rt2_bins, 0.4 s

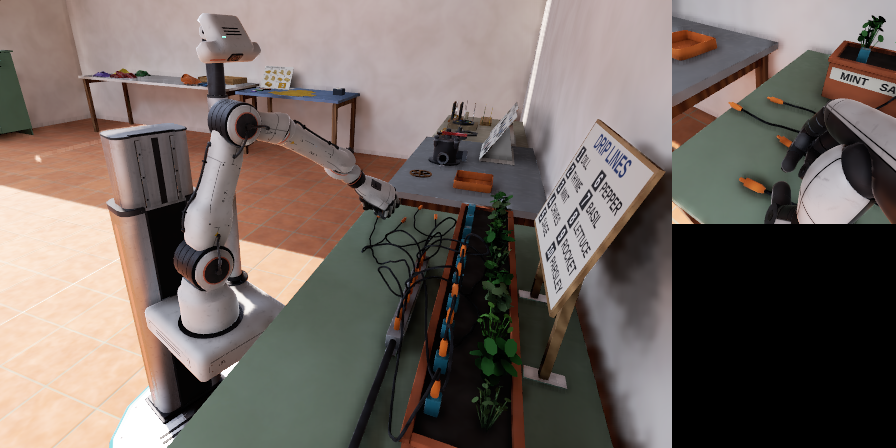R 108 689 842, -27 41 -87, 84 54 -1, 4, tips 25 48 154, 25 86 157, 9 61 105, -14 57 94, -31 55 85. Base. Camera 882 -432 1420, -60 68 -43, 74 67 3

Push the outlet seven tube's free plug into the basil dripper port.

0 125 130 117 129 129 128 246 128 128 128 128 128 128 128 128 128 128 128 128 128 128 128 128 128 128
